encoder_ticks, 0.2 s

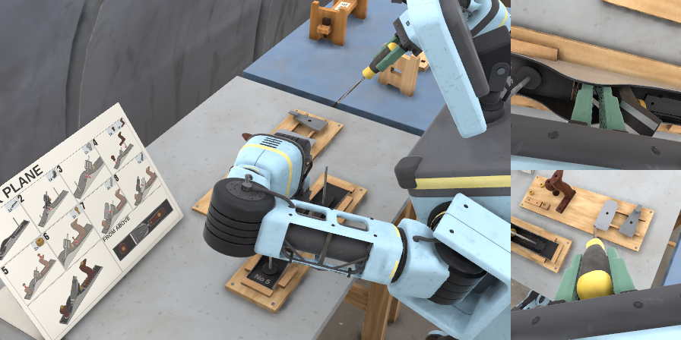R joints 78 76 -15 133 -83 85 19, 417 -298 264, 53 37 -77, 57 -82 0, 29. L joints 133 31 -113 117 -83 72 81, 427 117 52, 0 0 -100, 0 -100 0, 10. Torso joints 408. Base. Camera -51 990 1025, 42 -65 -63, -84 -54 0
2939,2913,1879,3566,1101,3020,2269,29,3564,2405,766,3374,1103,2862,2975,10,408,0,0,2048

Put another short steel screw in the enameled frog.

2939,2913,1880,3566,1101,3019,2269,0,3560,2405,765,3369,1105,2862,2970,6,408,0,0,2048
